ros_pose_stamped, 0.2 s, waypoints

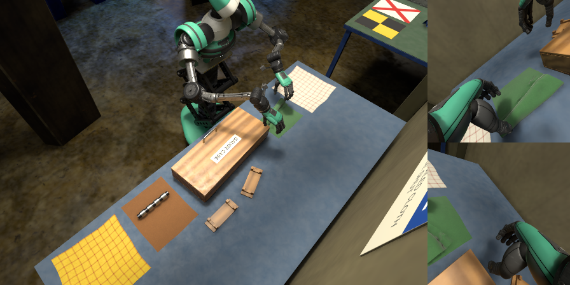R 653 -201 972, 1 2 -100, 91 42 1, 51, tips 15 14 124, 21 80 125, 4 80 125, -12 80 122, -27 82 110. L 529 52 921, 16 -10 -98, -98 13 -18, 69, tips 15 -4 126, 21 -86 125, 4 -90 125, -12 -90 122, -28 -93 108. Base. Camera 1041 -1036 2069, -39 41 -82, 70 71 2
right_pose: {position: {x: 0.6525, y: -0.2014, z: 0.9722}, orientation: {x: -0.537, y: -0.844, z: -0.010, w: 0.002}}
right_gripper: {position: 0.0508}
right_thumb: {thumb_x: 0.0151, thumb_y: 0.0140, thumb_z: 0.1239}
right_index: {index_x: 0.0210, index_y: 0.0797, index_z: 0.1250}
right_middle: {middle_x: 0.0039, middle_y: 0.0798, middle_z: 0.1251}
right_ring: {ring_x: -0.0124, ring_y: 0.0801, ring_z: 0.1218}
right_little: {little_x: -0.0274, little_y: 0.0821, little_z: 0.1096}
left_pose: {position: {x: 0.5292, y: 0.0523, z: 0.9206}, orientation: {x: -0.653, y: 0.752, z: -0.091, w: 0.029}}
left_gripper: {position: 0.0687}
left_thumb: {thumb_x: 0.0152, thumb_y: -0.0040, thumb_z: 0.1263}
left_index: {index_x: 0.0208, index_y: -0.0857, index_z: 0.1255}
left_middle: {middle_x: 0.0044, middle_y: -0.0897, middle_z: 0.1254}
left_ring: {ring_x: -0.0124, ring_y: -0.0901, ring_z: 0.1216}
left_little: {little_x: -0.0279, little_y: -0.0933, little_z: 0.1078}
base: {forward: 0.0000, left: 0.0000, turn_left: 0.000}

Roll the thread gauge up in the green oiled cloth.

right_pose: {position: {x: 0.6422, y: -0.1851, z: 0.9698}, orientation: {x: -0.540, y: -0.841, z: -0.022, w: 0.007}}
right_gripper: {position: 0.0522}
right_thumb: {thumb_x: 0.0153, thumb_y: 0.0142, thumb_z: 0.1238}
right_index: {index_x: 0.0210, index_y: 0.0798, index_z: 0.1250}
right_middle: {middle_x: 0.0039, middle_y: 0.0798, middle_z: 0.1250}
right_ring: {ring_x: -0.0124, ring_y: 0.0805, ring_z: 0.1218}
right_little: {little_x: -0.0273, little_y: 0.0823, little_z: 0.1095}
left_pose: {position: {x: 0.5285, y: 0.0530, z: 0.9173}, orientation: {x: -0.666, y: 0.739, z: -0.098, w: 0.026}}
left_gripper: {position: 0.0629}
left_thumb: {thumb_x: 0.0152, thumb_y: -0.0060, thumb_z: 0.1243}
left_index: {index_x: 0.0208, index_y: -0.0807, index_z: 0.1255}
left_middle: {middle_x: 0.0044, middle_y: -0.0847, middle_z: 0.1254}
left_ring: {ring_x: -0.0124, ring_y: -0.0851, ring_z: 0.1216}
left_little: {little_x: -0.0279, little_y: -0.0833, little_z: 0.1088}
base: {forward: 0.0000, left: 0.0001, turn_left: 0.000}
